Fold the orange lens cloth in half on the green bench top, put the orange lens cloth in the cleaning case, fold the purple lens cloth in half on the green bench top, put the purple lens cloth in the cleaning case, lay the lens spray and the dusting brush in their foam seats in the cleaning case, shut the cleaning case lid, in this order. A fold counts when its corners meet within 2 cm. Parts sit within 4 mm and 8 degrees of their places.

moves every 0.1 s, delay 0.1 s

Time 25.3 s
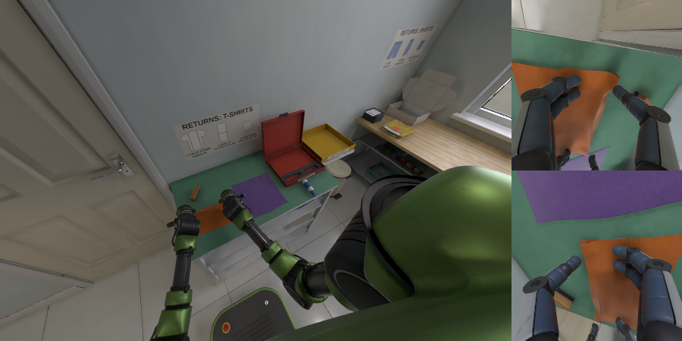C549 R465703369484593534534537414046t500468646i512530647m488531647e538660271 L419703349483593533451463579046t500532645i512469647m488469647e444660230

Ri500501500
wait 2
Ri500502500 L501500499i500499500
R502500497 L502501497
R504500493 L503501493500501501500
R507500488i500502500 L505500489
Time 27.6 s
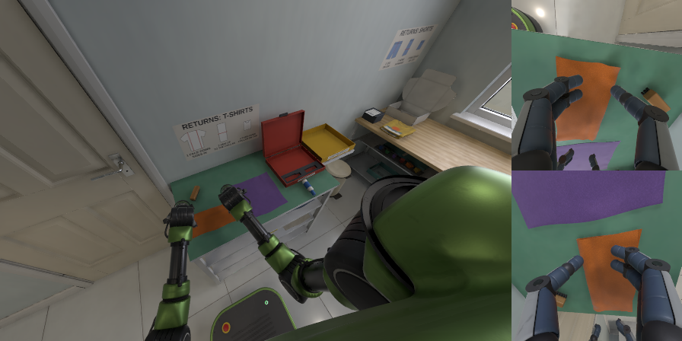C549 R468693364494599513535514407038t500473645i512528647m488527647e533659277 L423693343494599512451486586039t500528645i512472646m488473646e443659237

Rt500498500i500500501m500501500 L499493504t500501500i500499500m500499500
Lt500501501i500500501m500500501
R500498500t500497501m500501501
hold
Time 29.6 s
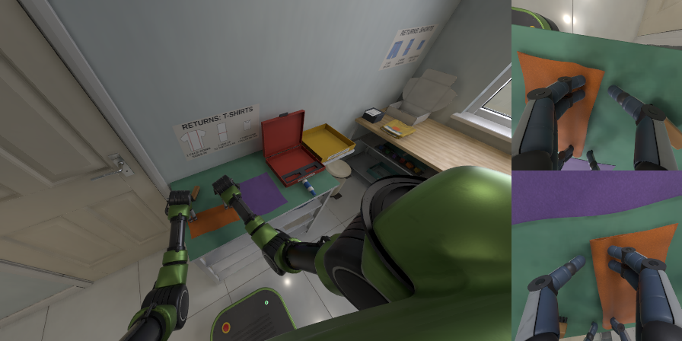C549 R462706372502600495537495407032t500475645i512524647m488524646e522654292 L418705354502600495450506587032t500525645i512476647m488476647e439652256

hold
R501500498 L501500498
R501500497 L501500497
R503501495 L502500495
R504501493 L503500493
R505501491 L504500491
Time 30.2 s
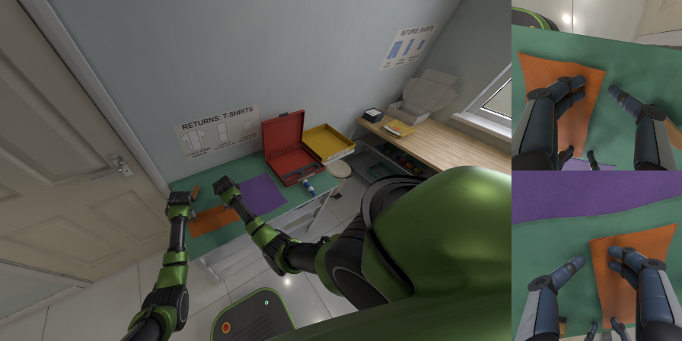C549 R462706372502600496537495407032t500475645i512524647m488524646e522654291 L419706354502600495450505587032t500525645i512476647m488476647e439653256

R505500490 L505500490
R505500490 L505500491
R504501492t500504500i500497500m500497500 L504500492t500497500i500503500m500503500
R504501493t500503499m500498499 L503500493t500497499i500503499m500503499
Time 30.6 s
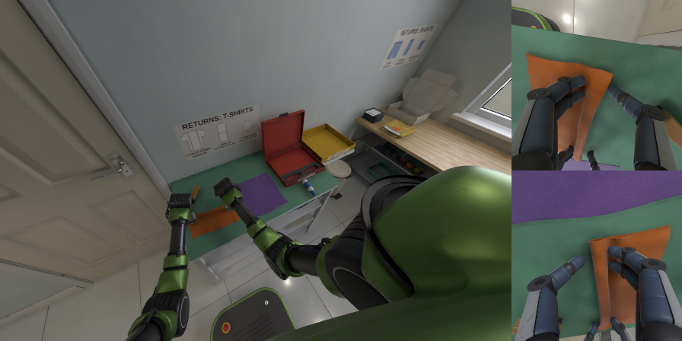C549 R463706369502600496537495407033t500474645i512524647m488524646e524655289 L420706351502600495450505587032t500525645i512476647m488476647e440654253

R503501494t500507498i500495499m500495499 L503501494t500493498i500505499m500505499
R503502494t500510497i500493498m500493498 L502501495t500490497i500508498m500508498
R503501495t500507498i500496499m500495499 L502501495t500490497
R502501496t500507498i500495499m500494499 L502500496i500506498m500506498
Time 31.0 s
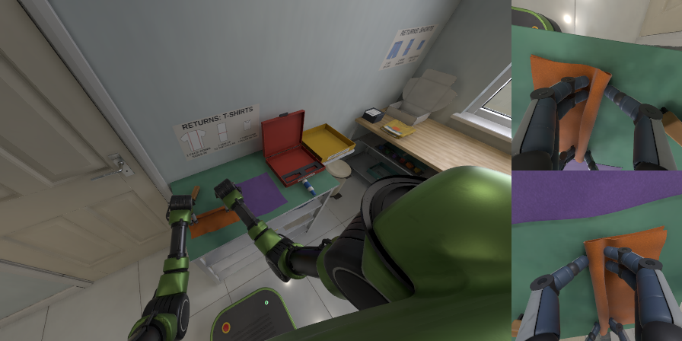C549 R464706368502600496537495407019t500482643i512517645m488518645e525656287 L421706350502600495450506587018t500517643i512482645m488482645e440654251

R502500496t500506499i500495499m500495499 L502500496t500495499i500505499m500505499
R502500496m500495499 L502499496
R503500496t500504499i500496499m500496499 L502499495t500497500i500503500m500503500
R503500495t500504500i500496500m500496500 L503499495t500497500i500503500m500503500
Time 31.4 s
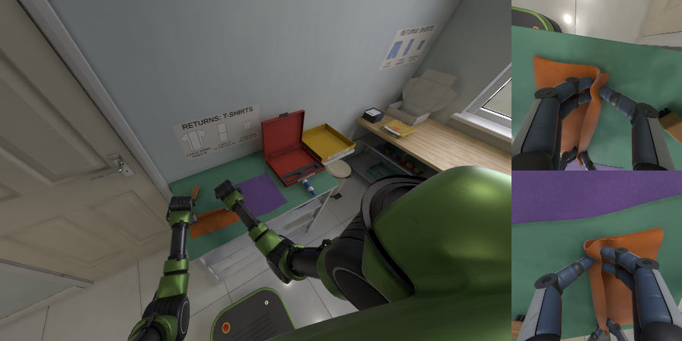C549 R465706367502600495537495407009t500487642i512513644m488513644e526656287 L421706348502600495450506587007t500512642i512488644m488487644e440655250

R503500495t500504499 L503500495t500497500i500503500m500503500
R503500495i500497500m500497500 L503500495t500497500i500503500m500504500
R502500495t500505498i500496499m500497499 Lt500497499i500503499m500504499
R502500496m500497500 L501499497t500496499i500503499m500504499
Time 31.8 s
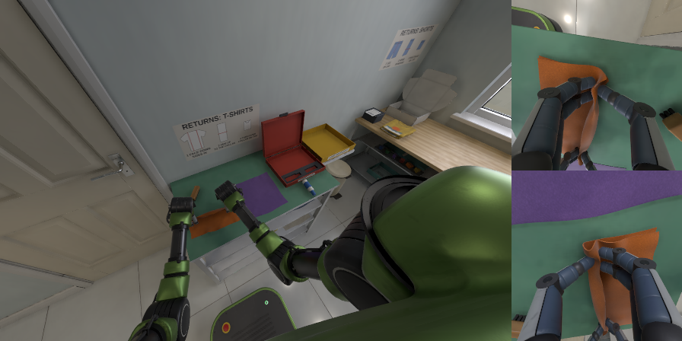C549 R465706365502600496537495407005t500488643i512511644m488510644e526657286 L422706347502600495450506587002t500509642i512490644m488490645e441655249

Rt500505499 Li500504499
Ri500497499 Li500503500
R501500499 Li500504500m500504499
R500495501t500505498i500496499m500498499 L499494501t500496499i500504499
R498490505t500505498 L497489504
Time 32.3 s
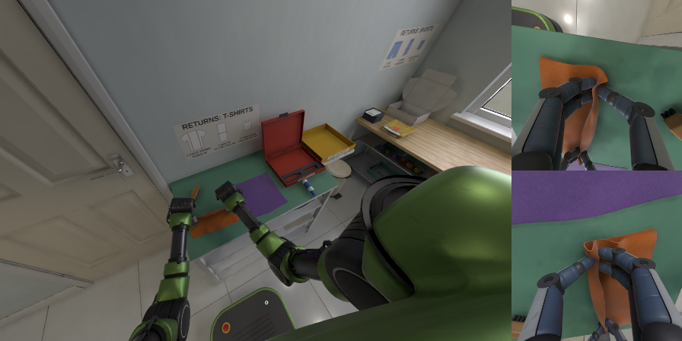C549 R466706365502600496537495407003t500489643i512510644m488508644e527657285 L422706347502600495450506587000t500508642i512491645m488491645e441656249

R495484510 L495484510m500504499
R492482516t500504499i500495499m500498500 L492482515t500495499i500504499
R489484522 L489484521m500505498
R488487526m500497500 L487486525i500505498
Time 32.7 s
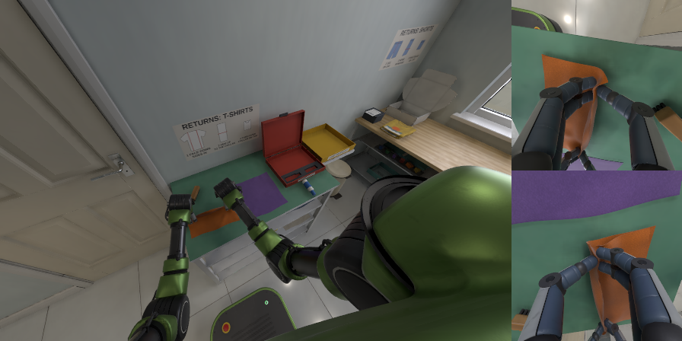C549 R464702367502600495537495407000t500493642i512507644m488508644e525656288 L421702349502600495450506587000t500508643i512491645m488491645e440655252

R488490525t500503499i500497499 L487490525t500495498i500506498m500506498
R490492521t500504499m500496499 L489492521
R493494513i500497499 L493495513
Ri500496499
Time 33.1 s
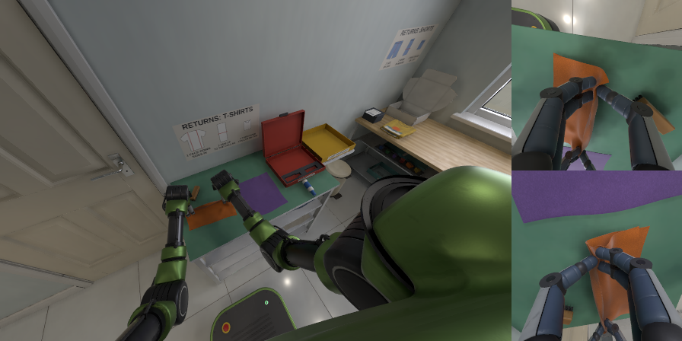C549 R461699375502600495537495407000t500493642i512507644m488507645e520652294 L417699357503600495450506587000t500508643i512491645m488491646e438651259

L499498501i500506498
Rt500505499
Rt500505498m500496498
Lt500494498
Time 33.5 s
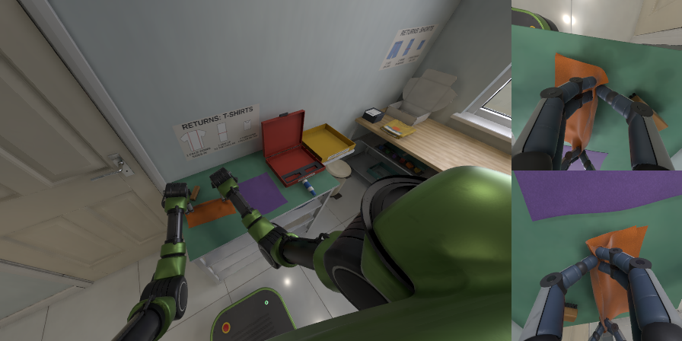C549 R460698377502600495537495407000t500493643i512507645m488507645e519652296 L416698359502600495450506587000t500508643i512491645m488491646e438650261

R501496498t500505498i500495498m500495498 L501496497501500500500
R503490494501500500500 L503490492
R505481487502501501500 L505481485502501501500i500507498m500506498
R507471480503501501500 L508471477503501501500
R509460474503501501500 L510461470503501502500m500507497
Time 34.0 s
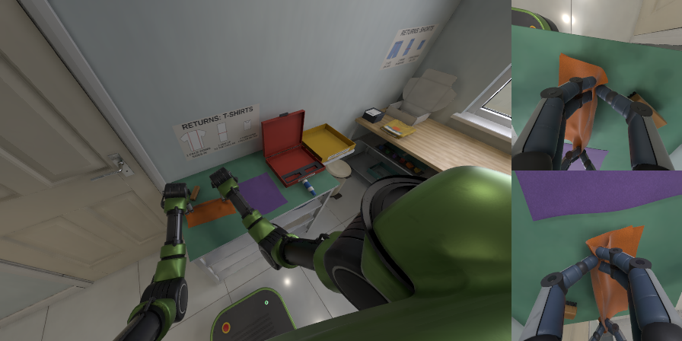C549 R460696375502600496537496407000t500493643i512507645m488508645e520652294 L417696357502600496450505587000t500507643i512491646m488491646e438651259

R511452469503501501500 L513452465503501502500
R514447465 L515447462t500493497
R516446463 L516445460
R519449459500500500500 L519449457500500500500
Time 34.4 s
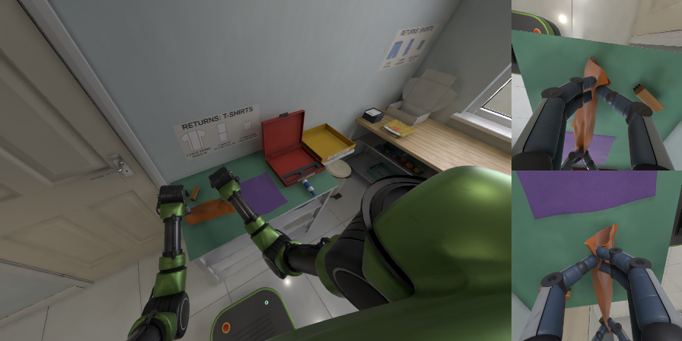C549 R463683367500600500536500407000t500493643i512507645m488508645e523655289 L420682348500600500451500587000t500508644i512491646m488492646e440655251

R522456454500500500500 L522456452
R525467450 L524467449
R525480448 L524480448
R523491453 L522490453
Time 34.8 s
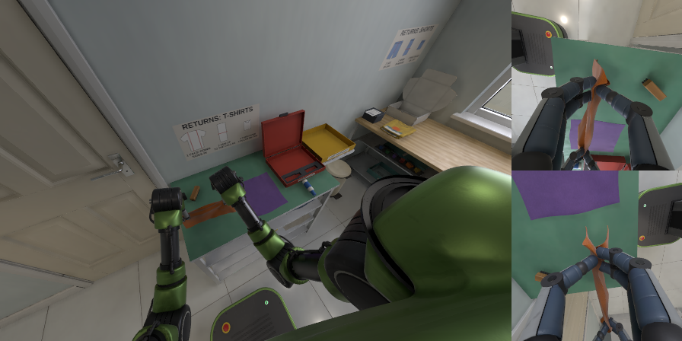C549 R469668353500600501536501407000t500493643i512507645m488508645e527657283 L426668334500600501451499587000t500508644i512491646m488492646e442657244

R519497461 L518497461
R514499474 L513499473
R508500485 L507500485
hold
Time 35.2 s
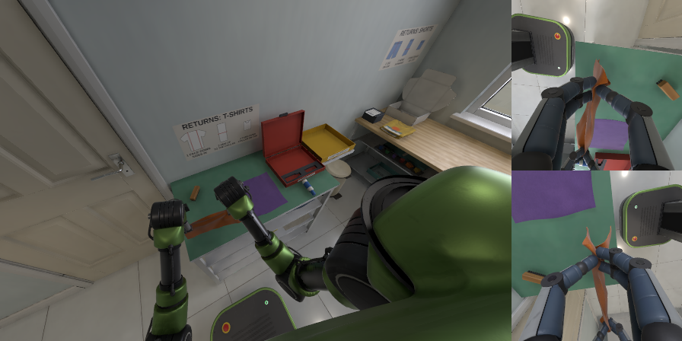C549 R475666341500600501536501407000t500493643i512507645m488508645e533660275 L432665321500600500452499587000t500508644i512491646m488492646e444659235

hold
hold
hold
hold
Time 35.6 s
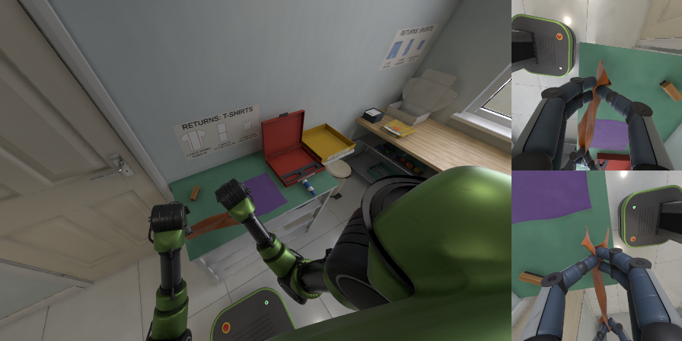C549 R476666339500600500536500407000t500493643i512507645m488508645e534660274 L433666319500600500451500587000t500508644i512491646m488492646e444660233

hold
hold
hold
hold
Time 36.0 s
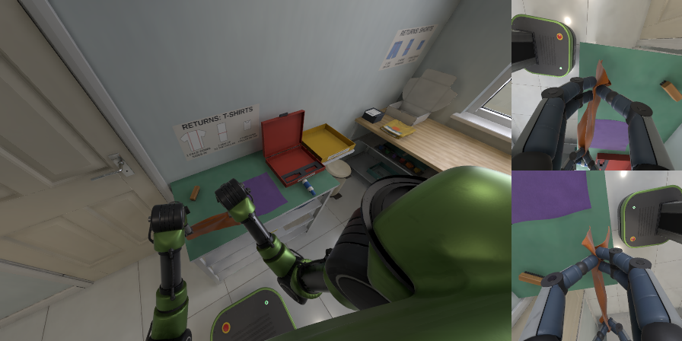C549 R476666339500600500536500407000t500493643i512507645m488508645e534660274 L433665319500600500451500587000t500508644i512491646m488492646e444660233

hold
hold
hold
hold
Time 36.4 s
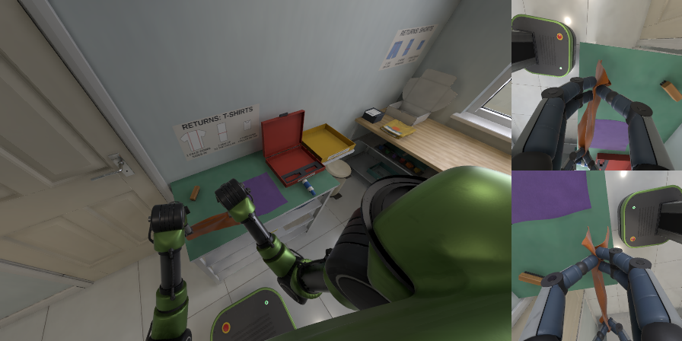C549 R476666339500600500536500407000t500493643i512507645m488508645e534660274 L433665319500600500451500587000t500508644i512491646m488492646e444660233

hold
hold
hold
hold
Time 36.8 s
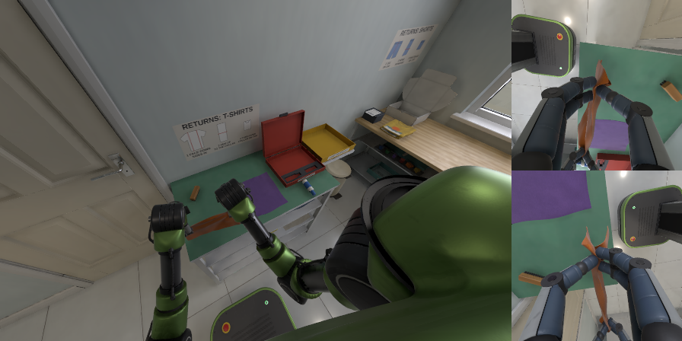C549 R476666339500600500536500407000t500493643i512507645m488508645e534660274 L433666319500600500451500587000t500508644i512491646m488492646e444660234

hold
B500498500
B500494500
B501487500
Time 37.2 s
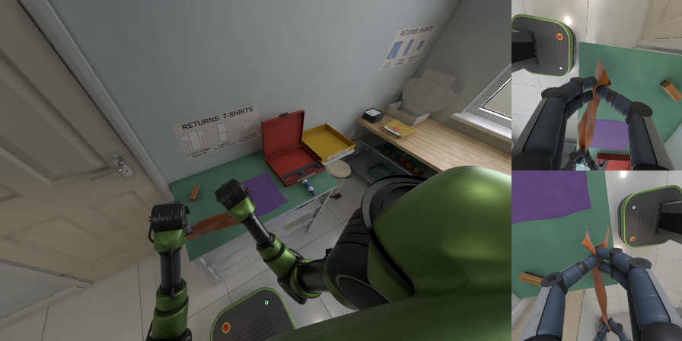C549 R476666339500600500536500407000t500493643i512507645m488508645e534660274 L433666319500600500451500587000t500508644i512491646m488492646e444660234

B501479501
B502471501
B502464501
B502457501
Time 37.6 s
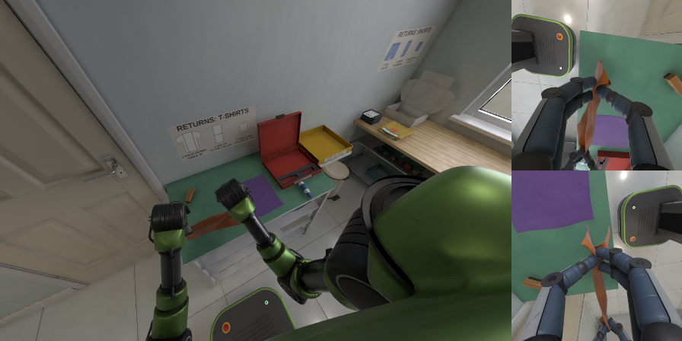C548 R476666339500600500536500407000t500493643i512507645m488508645e533660274 L433666320500600500451500587000t500508644i512491646m488492646e443660233

B502451501
B503446502
B503441502
B503436502
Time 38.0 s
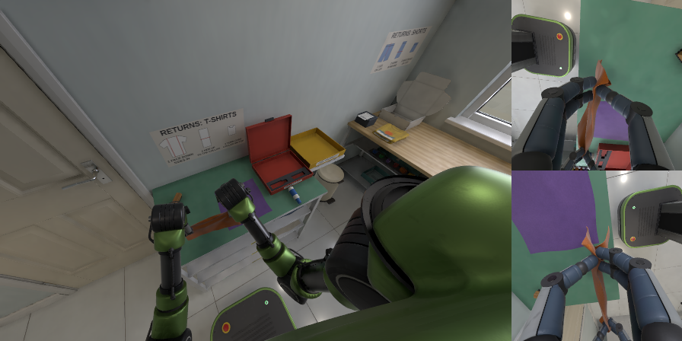C549 R476666339500600500536500407000t500493643i512507645m488508645e532660273 L433666319500600500451500587000t500508644i512491646m488492646e442660233

B504431502
B504428502
B504426502
B504425502
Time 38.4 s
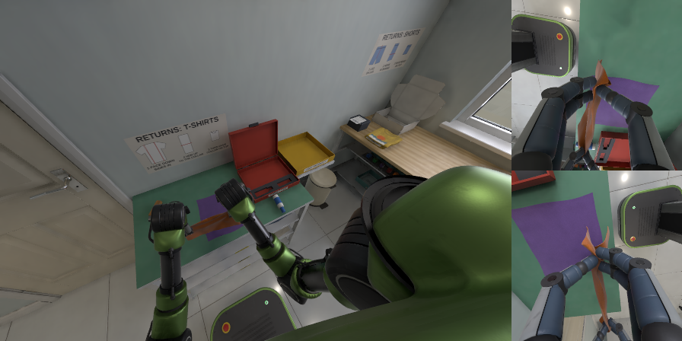C549 R476666339500600500536500407000t500493643i512507645m488508645e531660273 L433666319500600500451500587000t500508644i512491646m488492646e441660232

B504424502
B504423502
B504424502
B504426502
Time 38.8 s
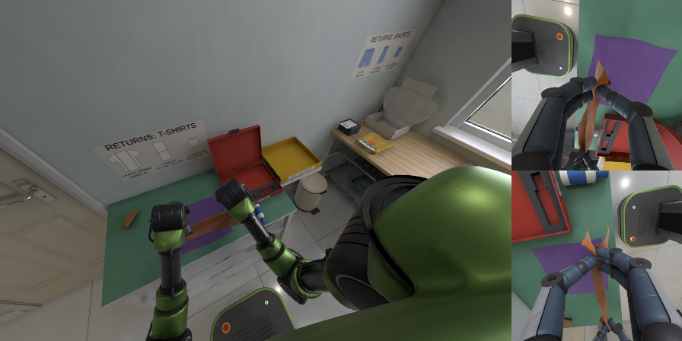C549 R476666339500600500536500407000t500493643i512507645m488508645e530660273 L433666319500600500451500587000t500508644i512491646m488492646e441660232

B504428502
B504431502
B504435502
B503440502
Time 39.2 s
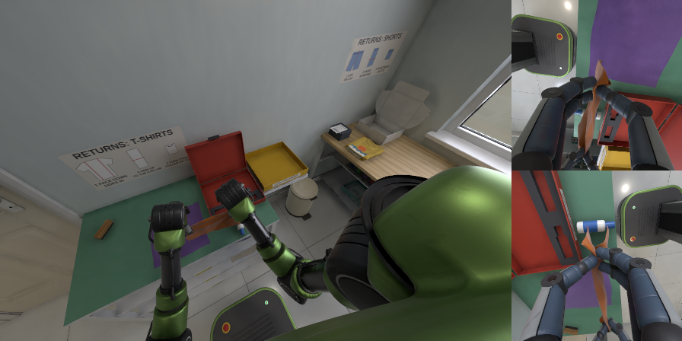C549 R476666339500600500536500407000t500493643i512507645m488508645e530660272 L433666319500600500451500587000t500508644i512491646m488492646e441660232

B503445502
B502450502
B502456501
B502463501
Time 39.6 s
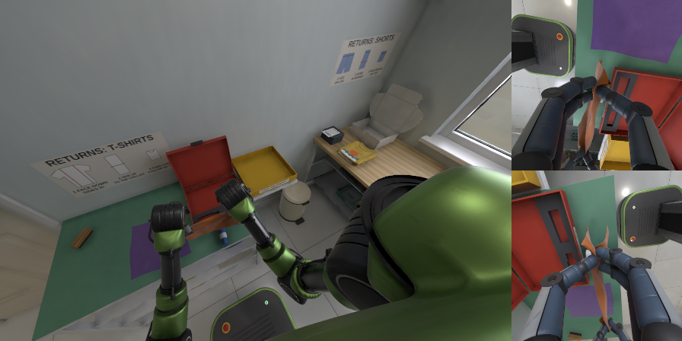C549 R476666339500600500536500407000t500493643i512507645m488508645e531660273 L433666319500600500451500587000t500508644i512491646m488492646e441660232

B502471501
B501478501
B500486500
B500493500
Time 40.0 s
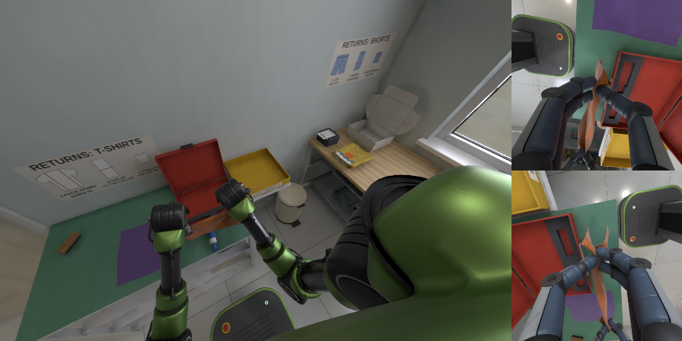C549 R475666339500600500536500407000t500493643i512507645m488508645e532660273 L432666319500600500451500587000t500508644i512491646m488492646e442660233

hold
hold
hold
hold
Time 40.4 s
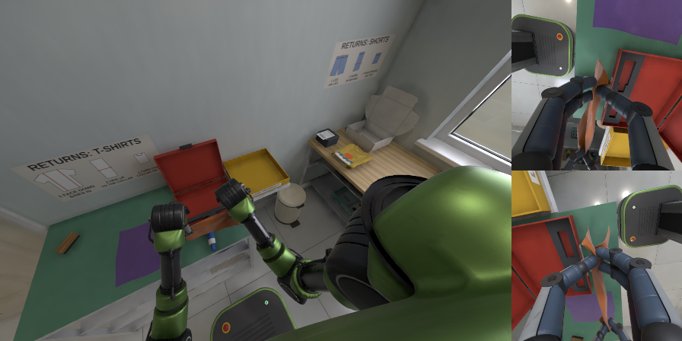C549 R476666339500600500536500407000t500493643i512507645m488508645e534660274 L433666319500600500451500587000t500508644i512491646m488492646e444660234

hold
hold
hold
hold
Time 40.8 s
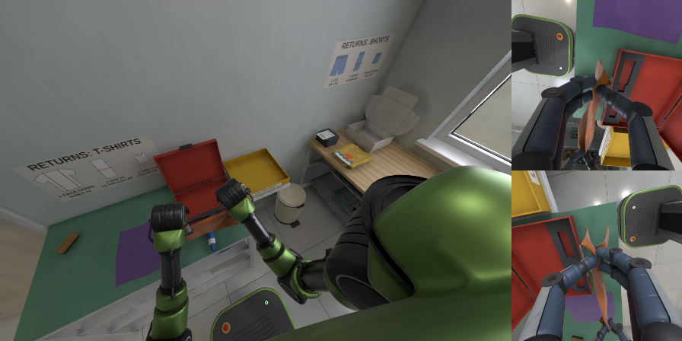C549 R476666339500600500536500407000t500493643i512507645m488508645e534660274 L433666319500600500451500587000t500508644i512491646m488492646e444660234

hold
hold
hold
hold
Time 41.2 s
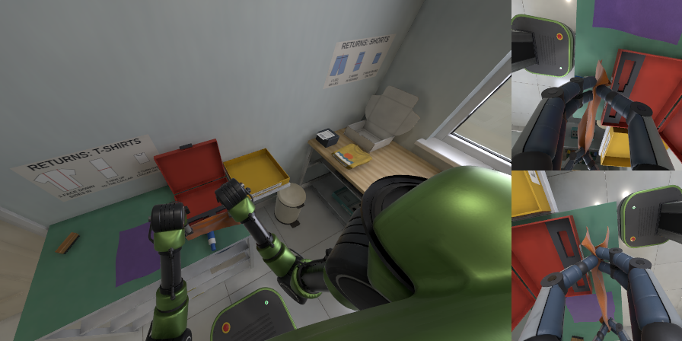C549 R476666339500600500536500407000t500493643i512507645m488508645e534660274 L433666319500600500451500587000t500508644i512491646m488492646e444660234

R501507502 L501508502
R500516507 L501517506
R498528516 L498528514
R494534525 L494535523
R488537534 L488537533
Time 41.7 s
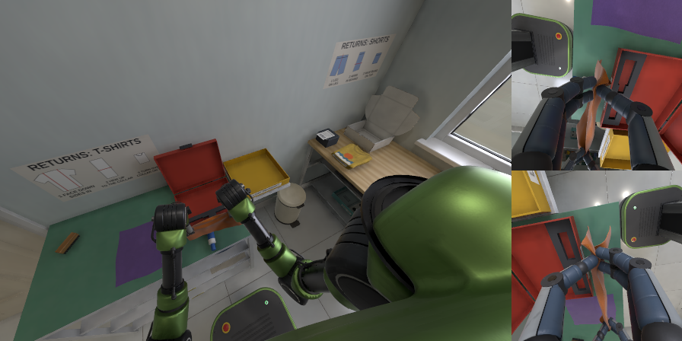C549 R476670341500600500536500407000t500493643i512507645m488508645e535660274 L433670321500600500451500587000t500508644i512491646m488492646e444660233

R483535541 L483536540
R478531547 L478531546
R475525551501499501500 L475525551
R473518555 L472517555
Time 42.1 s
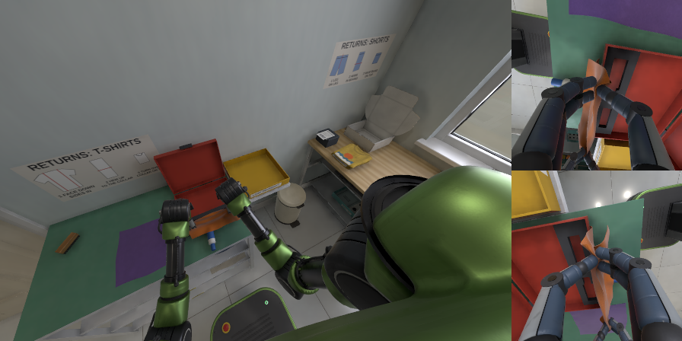C549 R471681353500600499536499407000t500493643i512507645m488508645e531659278 L429681333500600499451501587000t500508644i512491646m488492646e443659238

R472512558 L471512558
R471510559 L470510559
R471512557 L471513558
R474518553 L473518553
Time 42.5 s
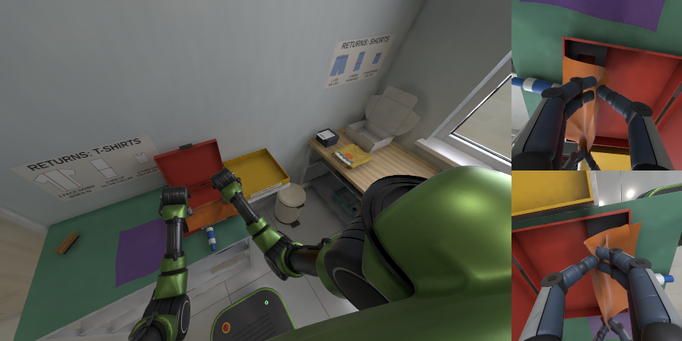C549 R463687371500600499537499407000t500493643i512507645m488507645e523654290 L420687350500600499451501587000t500508644i512491646m488492646e440654253

R476523548 L476523548
R479527543 L479527542
R482529537 L481529537
R485527530 L484528530
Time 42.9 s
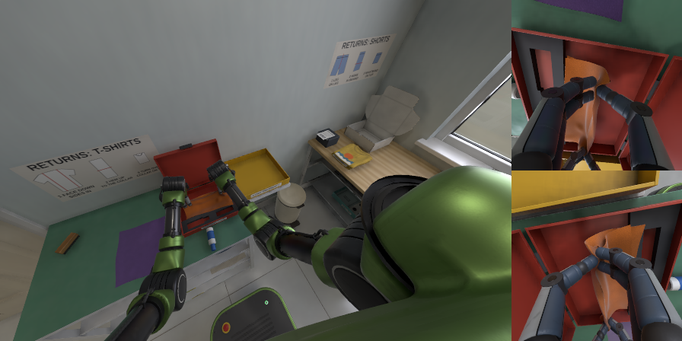C549 R455694387500600499537499407000t500493643i512507645m488507645e515647302 L413694366500600499451501587000t500508644i512491646m488492646e436646267

R489523523 L488523523
R493515514 L493515514
hold
hold
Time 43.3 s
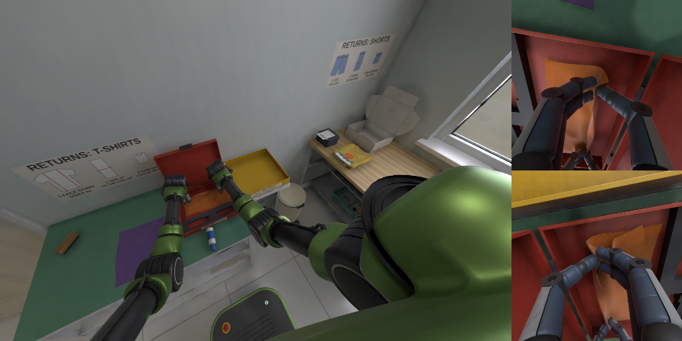C549 R451702395500600500537500407000t500493643i512507645m488507645e510641309 L409702375500600499451501587000t500508644i512491646m488492646e434640275

hold
hold
hold
R500500501502500501500t500504499i500496499m500496499 L498499500t500494498m500506498
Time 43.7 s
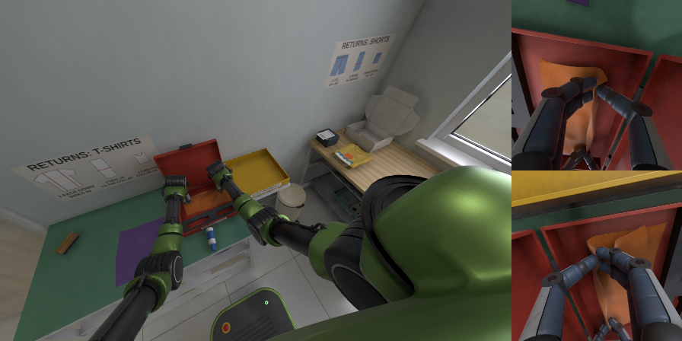C549 R451703396500600500537500407000t500493643i512507645m488507645e510641310 L408702376500600500451500587000t500508644i512491646m488492646e433640276

R500500502505500502500t500499500i500501500m500501500 L497498501t500500499i500501499m500501499
R500499502507500503500t500493502i500506501m500505501 L497496502t500506501i500496500m500496500
R500499501509500504500t500492502i500507501m500507501 L498495503t500508502i500495501m500494501
R499497501509500505500t500489502i500509501m500510501 L498495503t500511502i500491501m500491501
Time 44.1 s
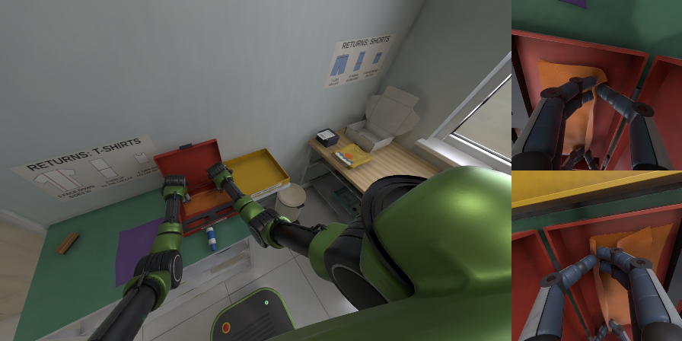C549 R451703397498600505537506407003t500490644i512510646m488510646e511642309 L408702376500600500451500587004t500511644i512490646m488490646e433639276

R499498501509500505500t500494501i500506501m500506501 L499495503t500507501i500494500m500494500
R499497501509500505500t500494500i500506500m500506500 L499496502t500506500i500494500m500494500
R500498501509500504500i500505500m500504500 L499495502i500496500
R500498501509500504500t500497500 L499495502t500503500m500497500
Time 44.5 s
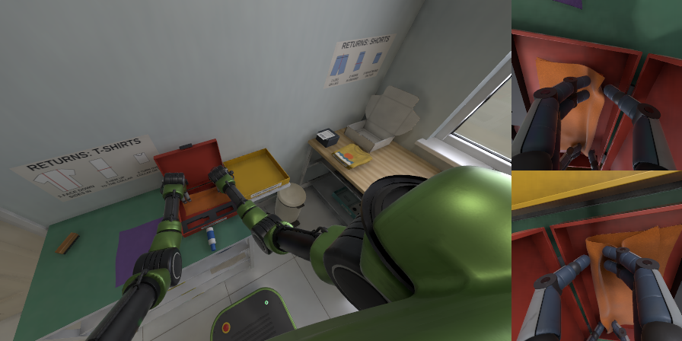C549 R450702398493599515536517408020t500481645i512517647m488518646e513645305 L407701378500600500451500587020t500520645i512482646m488482646e433638277

R500498501508500504500t500496500i500504500m500504500 L498494503i500498500m500498500
R502498498508500504500t500493500i500507500m500506500 L499490502t500501500
R504497495508500504500i500506500 L500484500t500504500i500495500m500495500
R506497492508500504500 L503478494t500505500i500494500m500494500
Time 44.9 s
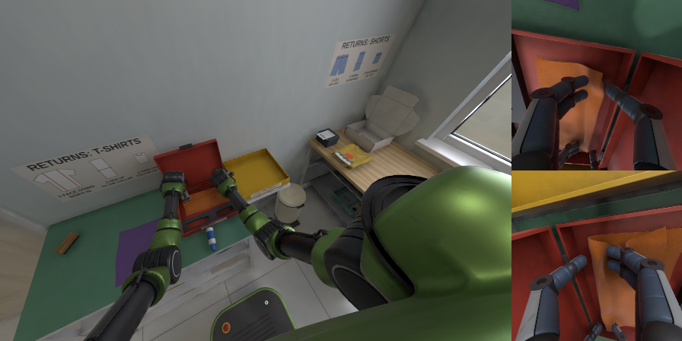C549 R450702398489596524535526410031t500475645i512523646m488523646e516648301 L406699379500600500451500587025t500522645i512480647m488480646e432637278

R507497490508500504500 L506475488t500505500
R509497487507500503500 L508475484
R511499483 L508479482
R513499480503500501500 L506486486
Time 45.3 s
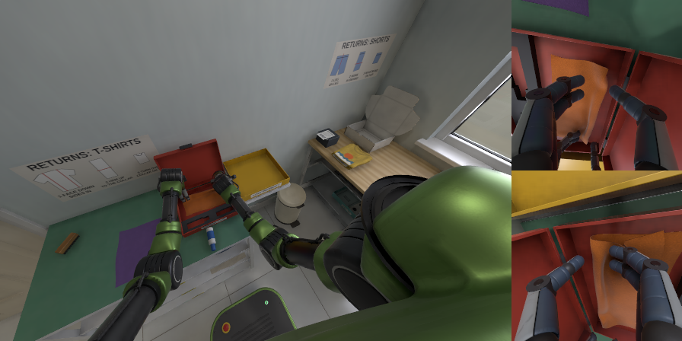C549 R452701395485594532534535413036t500473645i512526647m488525646e520652295 L408692376500600500451500587036t500527645i512474647m488474646e433640276

R513499479
R513499478501500501500
R513498478
R512491480499500500500
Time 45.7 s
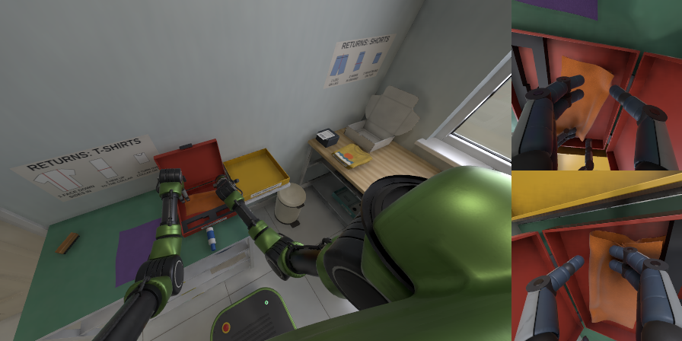C549 R456701389484593533534537413036t500473645i512526647m488525646e525656288 L409689373500600500451500587036t500527645i512474647m488474646e434642273

R510483483496500498500
R503474494491500495500
R495472505485500492500
R486475517480500490500
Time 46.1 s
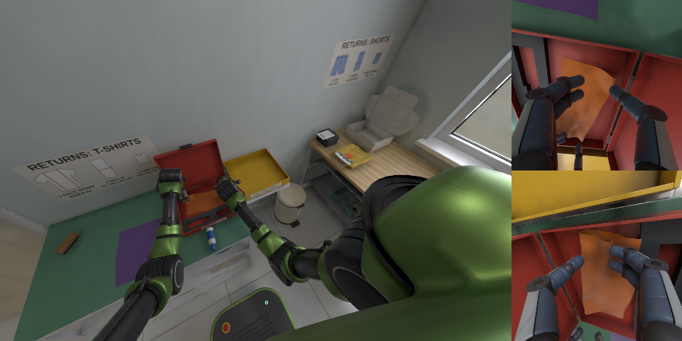C549 R458696385486595529534532412036t500473645i512526646m488525646e527657285 L409689373500600500451500587036t500527645i512474647m488474646e434642273

R481480524478500489500
R481486524480500490500
R485489520484500492500
R491493512
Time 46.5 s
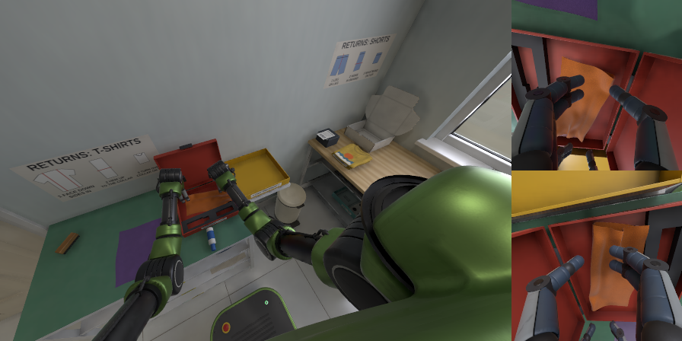C549 R453690391497600507536507407036t500473645i512526646m488525646e516648301 L409689373500600500451500587036t500527645i512474647m488474646e434642273

R496495505495500498500
hold
hold
hold
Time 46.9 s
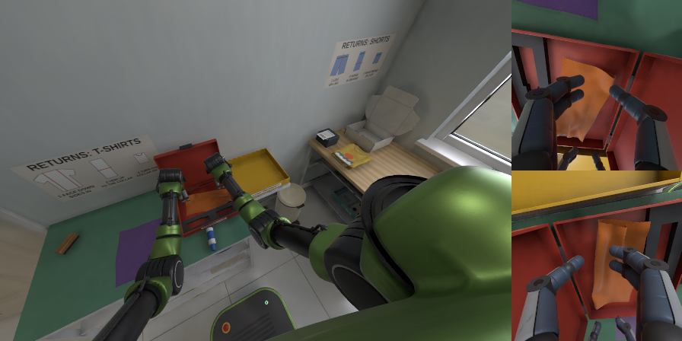C549 R452689393500600500536500407036t500473645i512526646m488525646e511643308 L409689373500600500451500587036t500527645i512474647m488474646e434642273

hold
R505507498499502500500t500499500i500501500m500502500 L503507501500501500500t500501500i500499500m500499500
R509516496499505499500 L506515503499503500500
R514527495498508499500 L510527505498505499500
R516534494498509499500 L511533506497506499500
